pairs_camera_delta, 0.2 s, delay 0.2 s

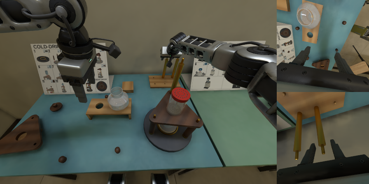R 185 -221 678, 2 4 100, -100 -2 2, 45. L -163 -10 332, -17 68 71, 1 72 -69, 74. Base. Head 0 46. Camera 495, 0 -69 -72

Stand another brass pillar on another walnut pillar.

R: position x=+0 y=+14 z=+15 rotation rx=+0.1 ry=+0.0 rz=-0.1 | L: position x=+0 y=+0 z=+0 | base forward=+0 left=+0 turn_left=+0.0 | head pan=+0.0 tilt=+0.1
